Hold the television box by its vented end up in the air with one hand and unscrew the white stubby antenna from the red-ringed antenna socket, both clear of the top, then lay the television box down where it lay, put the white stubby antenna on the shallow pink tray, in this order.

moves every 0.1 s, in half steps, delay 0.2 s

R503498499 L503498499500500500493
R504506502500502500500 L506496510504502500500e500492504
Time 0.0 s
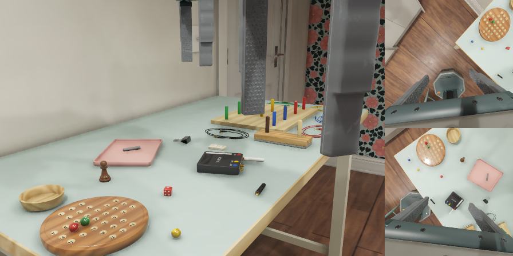C515 R501516434500600500473500596128e574438477 L520522324500600500473500596128e555475249

R506520506500506500500 L512494529511504501485e502486501
R509544514500512500500 L519488558521508502500e501488503
R511564522500518500500 L524484586529512504486e496502512
R512584529500524500500 L531480607538514505500
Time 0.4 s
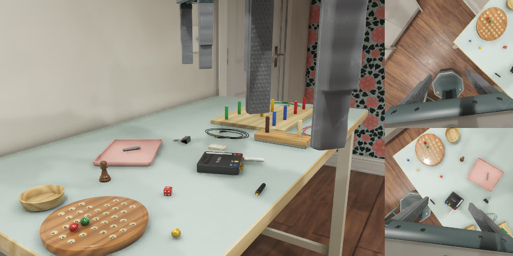C515 R501519435500600500476500597128e574439478 L521521328500600505475495597109e555473249

R512596532500526500500 L535478621543516505486
R513602534502528501500 L537476626546518504500
R516604534502528501500 L537476626546518504485
R516604534501528503500 L537474626546518504500
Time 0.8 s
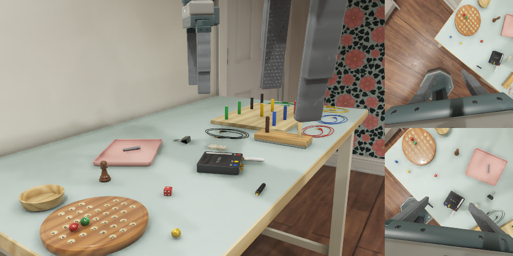C515 R503534441501600500490500599128e575446482 L526518348499596527484473595081e554477252

R516606534499528502500 L537472625547518505486
R515606535500528500500 L537472625547518505500
R515604535500530500500 L537472625547516505489
R512596532500528500500 L538472620543516505500
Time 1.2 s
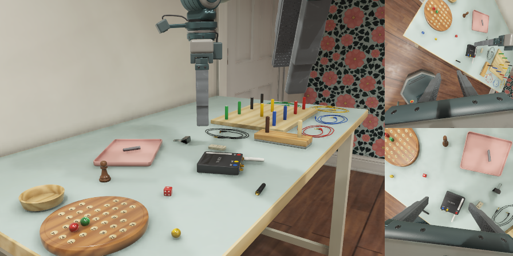C515 R504550446500600500504500600128e575453485 L531515366500588548493452588052e552483256

R512586529501524503500 L535472612541516504496
R510568524501518503500 L530476591535514503500
R509548516502514501500 L523482567528510504500
R506526510 L515488540
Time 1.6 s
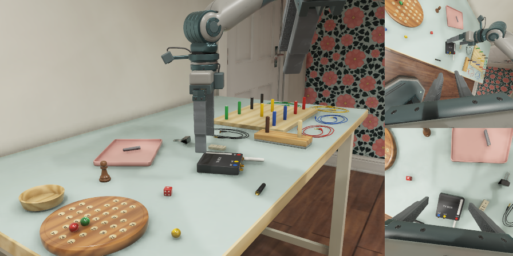C515 R506568452500600500521500598128e574462488 L537510388505572569503431572037e550495265

R505510503500504500500
L506496506504500500500
hold
R503498499
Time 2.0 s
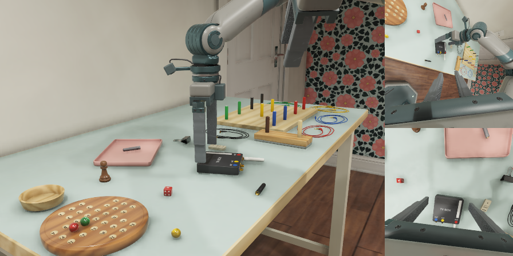C515 R507571453500600500524500597128e573463488 L539509393505567574505426567037e550498267

hold
hold
hold
hold
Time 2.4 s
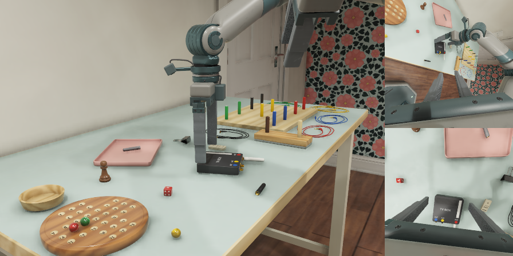C515 R507572453500600500524500597128e573463488 L539509393505567574505426567037e550499267

R505496498 L504496497
R505494498 L506496497
R505494498
hold
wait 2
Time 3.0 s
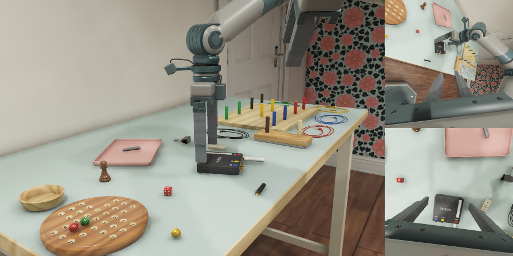C515 R507571453500600500524500597128e574463488 L539509393505567574505426567037e550499267

R503508499 L503498499502524526500
R504520500 L503498499504548552500
R504530500 L503498499504566573500
R504534500 L503498499505566575500
R503530499 L504498497505548555500
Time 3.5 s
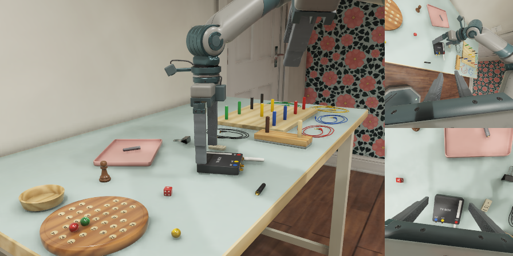C515 R507573453500600500524500597128e573464488 L539509393506567574528427563037e550499267

R504526500 L504498497502526530500
R503514499
hold
hold
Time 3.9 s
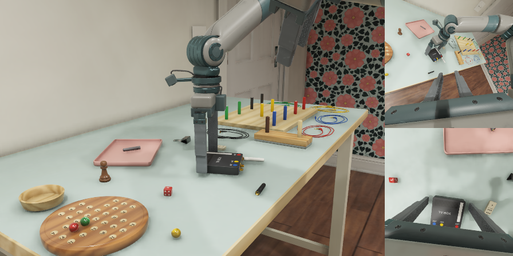C515 R507579453500600500524500597128e571466487 L539509393505567574562440550037e550500267

hold
R504498497499500502460
R504498497499500502460
R503498499500500500467
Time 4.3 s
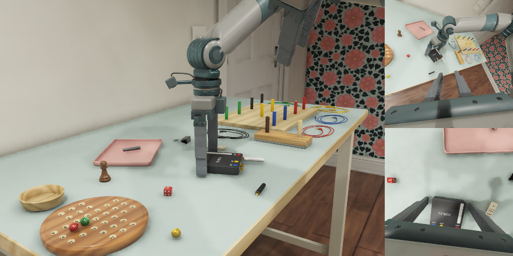C515 R507579453500600500524500597127e571466487 L539509393505567574563440550037e550499267

R503498499500500500500
hold
hold
hold
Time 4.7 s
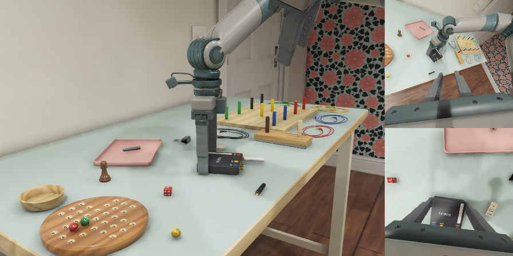C515 R507579453500600500524500597099e571466487 L539509393505567574563440550037e550499267

hold
R503476499
R505452498
R510420494496508498500
R517404489492516494500
R526418482488528489500
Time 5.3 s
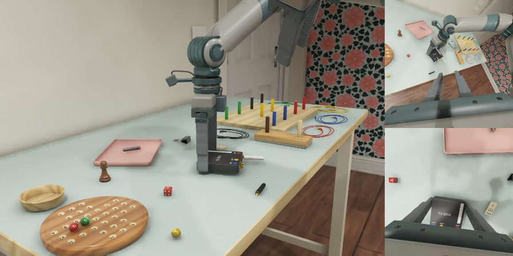C515 R507577453500600500524500597099e573465488 L539509393505567574563440550037e550499267

R531442476483536486500
R535464473481540485500
R535472473479542484500
R535472473479542484500
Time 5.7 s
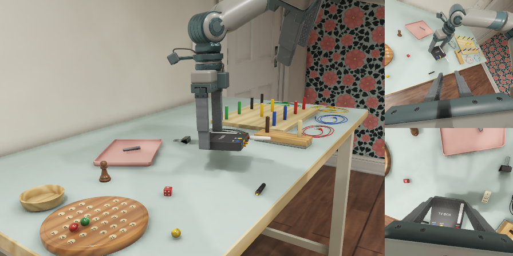C515 R510564451503600493537505593099e579464491 L539509393505567574563440550037e550499267

R535472473479542484500
R533472472479542484500
R533472472479542484500e524502511
R533472472479542484500
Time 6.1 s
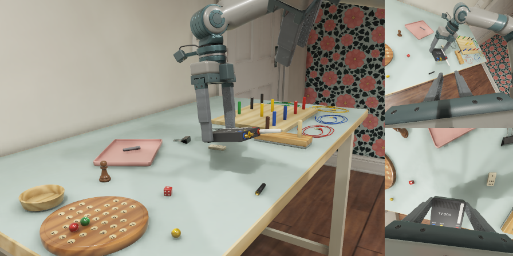C515 R516559446509597478561512578099e585469495 L539509393505567574563440550037e550499267

R533470472479542484500
R533472472479542484500
R533472472479542484500
R530472473479542484500
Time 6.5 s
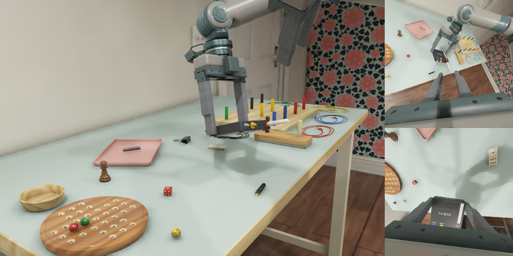C515 R520556442510593466578514561099e589466495 L539509393505567574563440550037e550499267

R530472473479542484500
R529472472479542484500
R529470472479542484500
R528470474479542484500
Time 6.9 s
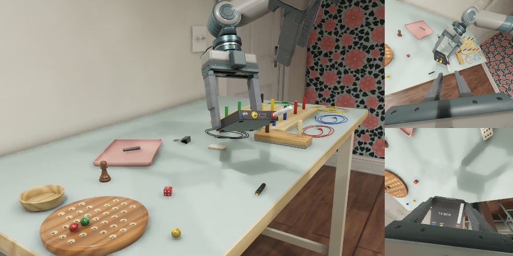C515 R525551437508587451593512536099e595458495 L539509393505567574563440550037e550499267

R528470474479542484500 L503500499
R527472476480540487500e541484504 L504508509
R525474479482538488500e544496508 L503518520
R520480484485530490500e538504509 L504530534
